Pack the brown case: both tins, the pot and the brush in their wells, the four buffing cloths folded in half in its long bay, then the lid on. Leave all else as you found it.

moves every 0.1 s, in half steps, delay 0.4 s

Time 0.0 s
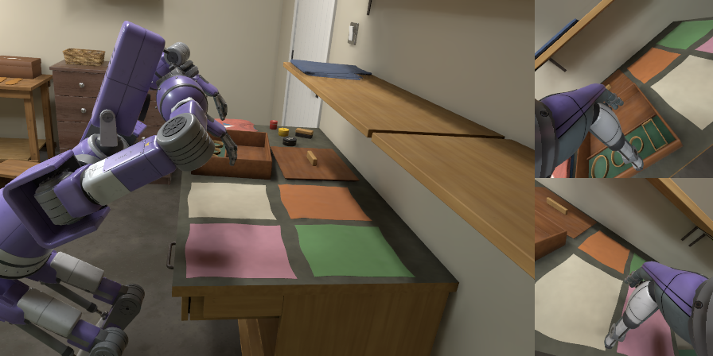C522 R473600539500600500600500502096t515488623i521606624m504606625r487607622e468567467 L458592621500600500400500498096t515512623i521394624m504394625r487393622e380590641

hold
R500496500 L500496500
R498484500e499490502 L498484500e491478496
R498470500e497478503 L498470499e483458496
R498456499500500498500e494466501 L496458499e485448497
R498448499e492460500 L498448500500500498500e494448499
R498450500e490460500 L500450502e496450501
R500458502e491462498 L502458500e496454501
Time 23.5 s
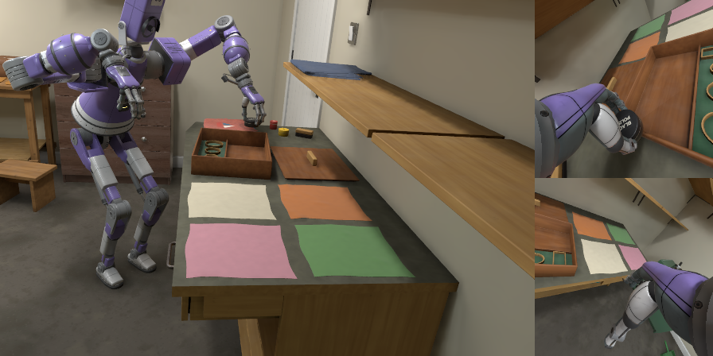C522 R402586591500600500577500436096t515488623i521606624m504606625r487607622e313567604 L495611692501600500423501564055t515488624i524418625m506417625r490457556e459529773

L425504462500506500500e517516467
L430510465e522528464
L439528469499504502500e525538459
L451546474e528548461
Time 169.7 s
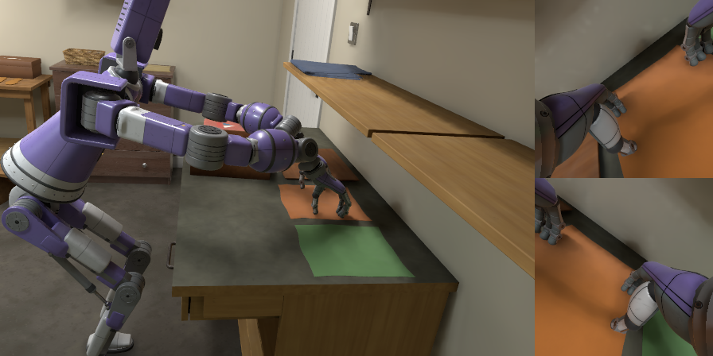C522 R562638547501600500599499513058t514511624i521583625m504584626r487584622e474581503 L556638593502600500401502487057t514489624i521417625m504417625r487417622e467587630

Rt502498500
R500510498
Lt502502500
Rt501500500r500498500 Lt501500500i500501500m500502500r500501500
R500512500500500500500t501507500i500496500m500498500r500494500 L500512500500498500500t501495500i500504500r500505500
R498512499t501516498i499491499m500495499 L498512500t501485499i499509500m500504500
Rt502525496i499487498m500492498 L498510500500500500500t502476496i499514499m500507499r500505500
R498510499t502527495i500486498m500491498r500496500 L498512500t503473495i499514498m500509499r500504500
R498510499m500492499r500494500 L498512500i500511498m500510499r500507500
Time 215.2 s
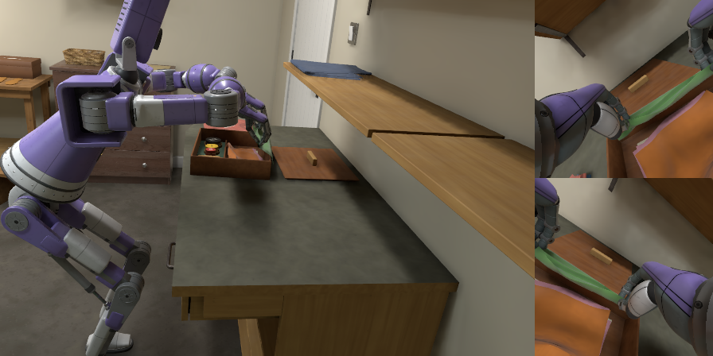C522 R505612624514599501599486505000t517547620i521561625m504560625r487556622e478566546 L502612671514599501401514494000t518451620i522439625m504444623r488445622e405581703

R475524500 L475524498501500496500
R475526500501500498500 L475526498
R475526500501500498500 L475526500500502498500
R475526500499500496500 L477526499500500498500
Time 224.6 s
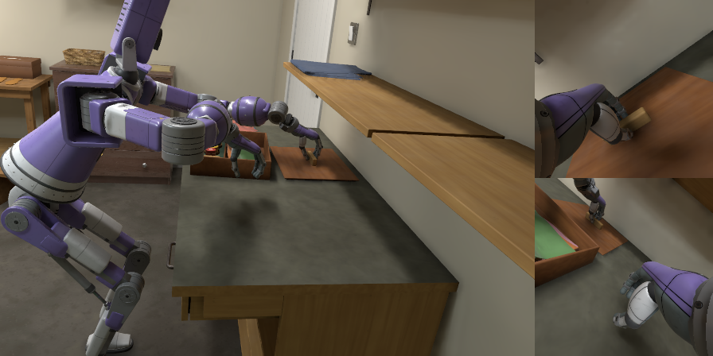C522 R498621568505600502594495532039t514520624i521574625m504574625r487575622e463571483 L559633655524597503404524486017t515469625i521436625m504437626r487436622e451597668

Lt505461480i499522490r501506498
Lm501512494
Li499523490m501513494
hold
hold
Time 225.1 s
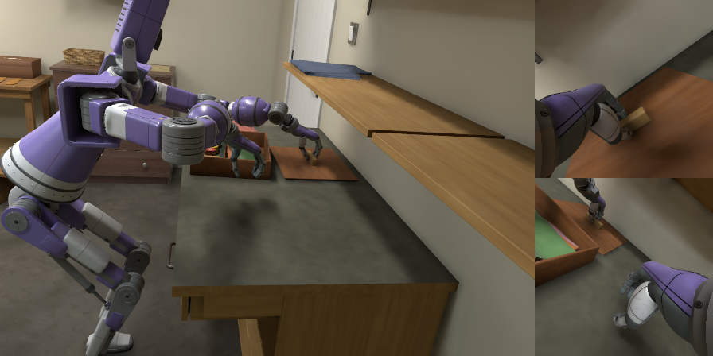C522 R498621568505600502594495532039t514520624i521574625m504574625r487575622e463571483 L559633655524597503404524486012t515466624i521439625m503439625r487437621e451597668

hold
hold
hold
L502498500
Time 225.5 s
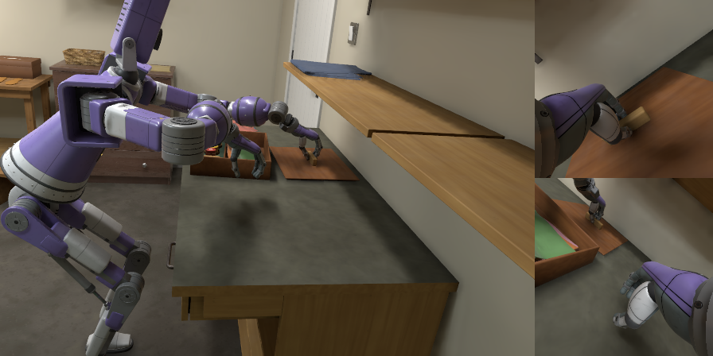C522 R498621568505600502594495532039t514520624i521574625m504574625r487575622e463571483 L559633655523597503404524487012t515466624i520438625m503439625r488438621e451597668

hold
hold
L500494500
L500490500
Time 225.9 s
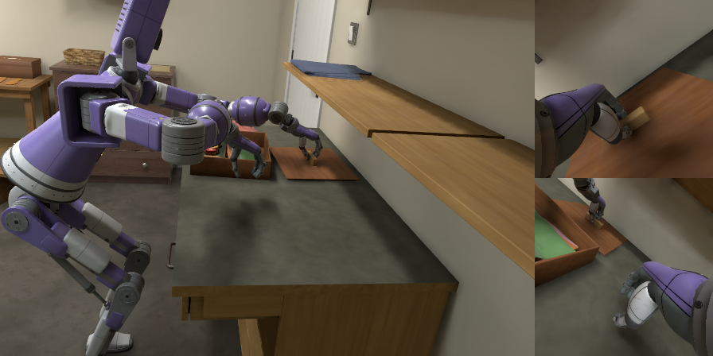C522 R498621568505600502594495532039t514520624i521574625m504574625r487575622e463571483 L559633655523597503404524486012t515465624i520438625m503439625r488438621e451597668

L498484500
L498480500500502498500
L496478499500504498500
L496474499500506500500
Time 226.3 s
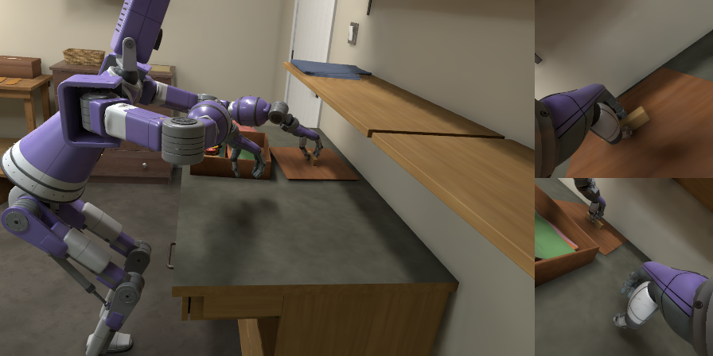C522 R498621568505600502594495532039t514520624i521574625m504574625r487575622e463571483 L559633655523597503404523486012t515465624i519438625m503439625r488438621e451597667

L496476499500506500500t502462480r500502500
L496480499500504500500e496488509
L496490499500502500500e498490509
hold
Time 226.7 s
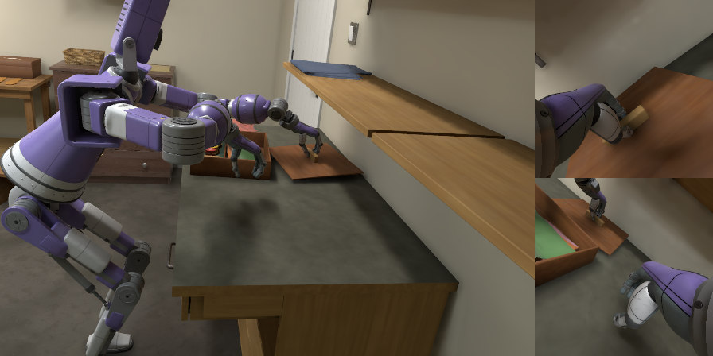C522 R498621568505600502594495532039t514520624i521574625m504574625r487575622e463571483 L559629655524597503404524488011t517466624i519438625m503440625r488441620e451596669

hold
hold
L498488500500506502500t501462480r500503499
L498482500500510502500
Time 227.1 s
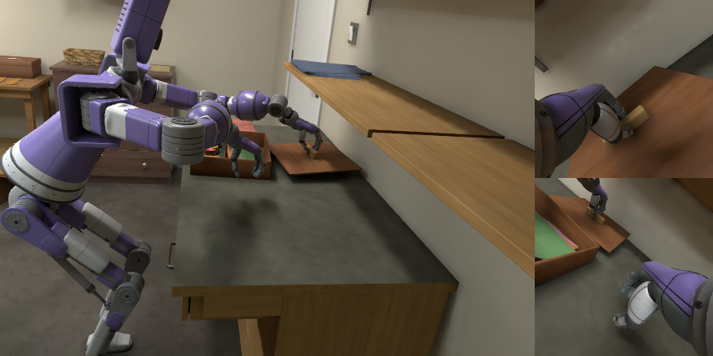C522 R498621568505600502594495532039t514520624i521574625m504574625r487575622e463571483 L558627655524597502403524491011t517466624i519438625m503440625r488441621e451594670

L498476500501512504500
L498474499501514504500
L497468497503514503500
L496466499503512505500
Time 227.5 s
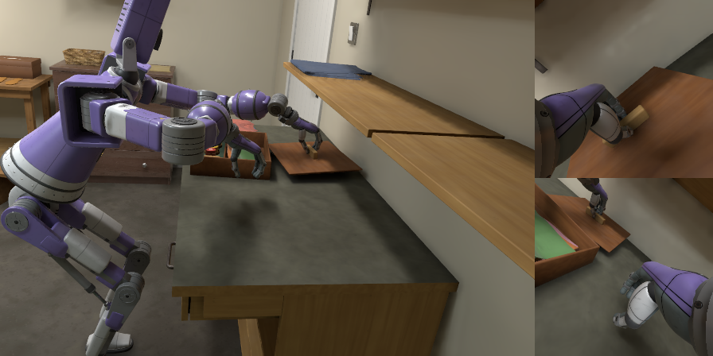C522 R498621568505600502594495532039t514520624i521574625m504574625r487575622e463571483 L558625655523597501403523493011t517466624i519438625m503440625r488441621e451593670

L496464499501510504500t500462480
L493466497501508504500
L491470498501506504500
L489472498500504502500
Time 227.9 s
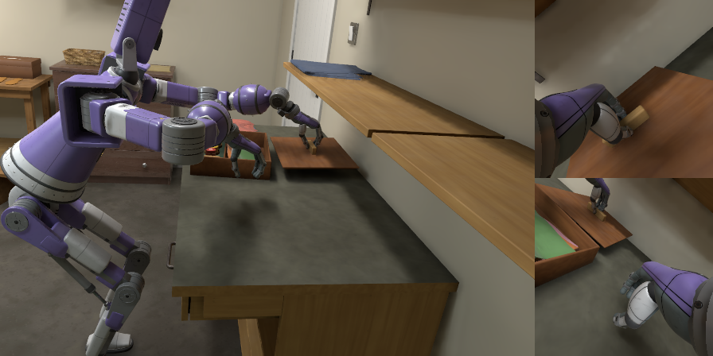C522 R498621568505600502594495532039t514520624i521574625m504574625r487575622e463571483 L558621655521598501402521502011t516466624i519438625m503440625r487441621e451590671

L489476498
L489480498
hold
L496494501
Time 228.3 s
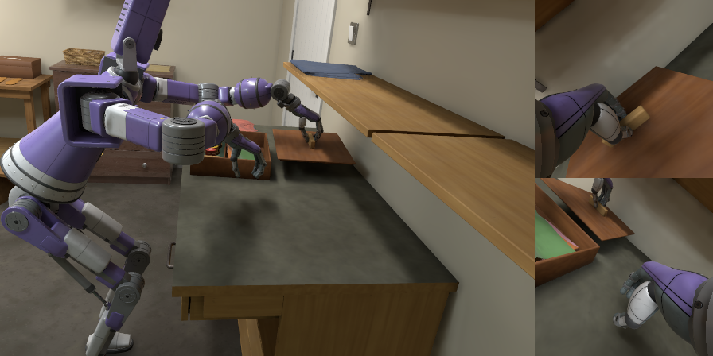C522 R498621568505600502594495532039t514520624i521574625m504574625r487575622e463571483 L556614654517598500402517509011t516466624i519438625m503440625r487441621e452587671

hold
Lt499462480
hold
L492496500
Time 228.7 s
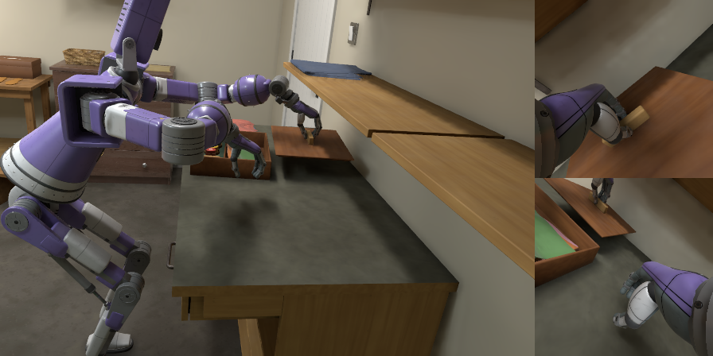C522 R498621568505600502594495532039t514520624i521574625m504574625r487575622e463571483 L554611654518598500402517509011t516466624i519438625m503440625r487441621e451586672

L484494500
L473492500498500500500
L465492498
L454492498498500500500
L450490497498500500500e465500537
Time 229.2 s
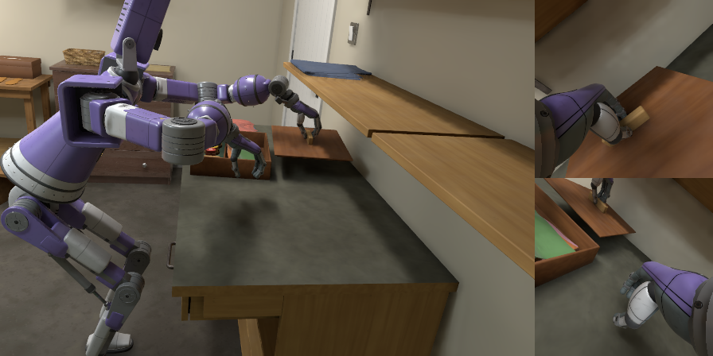C522 R498621568505600502594495532039t514520624i521574625m504574625r487575622e463571483 L554611654517598500402517509012t515466624i519439625m503440625r487441621e451586673

L448492498
L448494496
L448496496
L448496496
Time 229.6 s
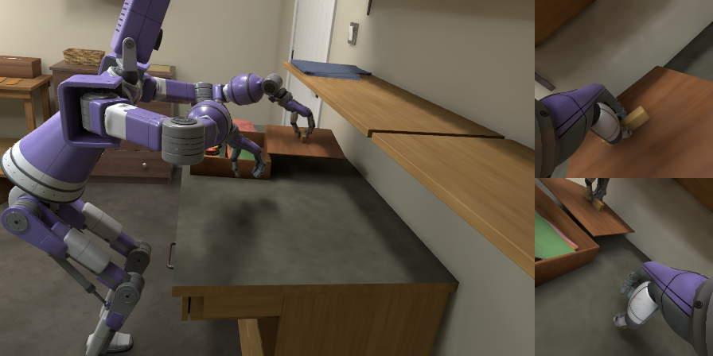C522 R498621568505600502594495532039t514520624i521574625m504574625r487575622e463571483 L546610654517598499402517509012t515466624i519439625m503440625r487441621e446588679

L448494498
L448496496
L448496496
L448496496
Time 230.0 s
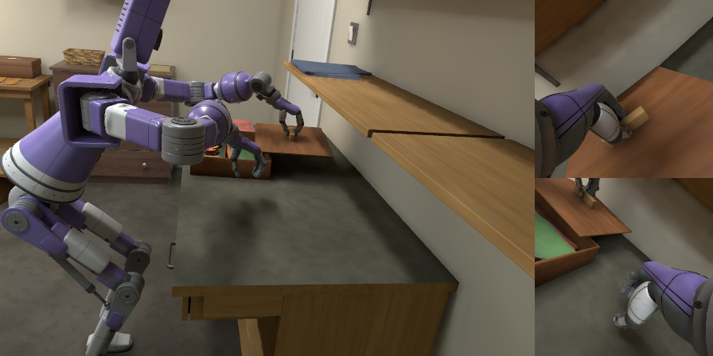C522 R498621568505600502594495532039t514520624i521574625m504574625r487575622e463571483 L535610653517598499402518509012t515466624i519439625m503440625r487440621e438588686

L450496497
L448498498
L448496498e462486521
L448496496e463484519
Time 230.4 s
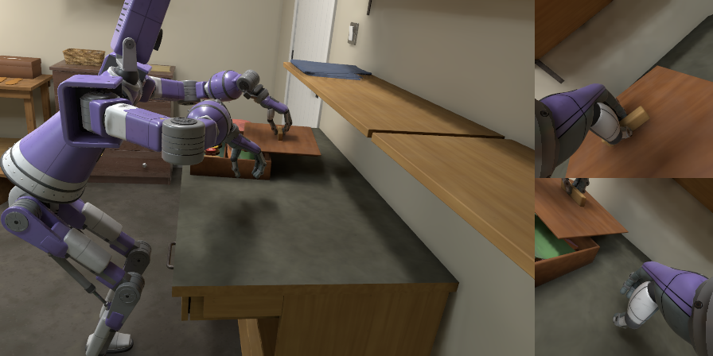C522 R498621568505600502594495532039t514520624i521574625m504574625r487575622e463571483 L524609652517598499402518509012t515466624i519439625m503440625r487440621e430589692

L456496496t499462480i501522490e467488516
L462498496499500502500
L473496500
L484496500i497518492
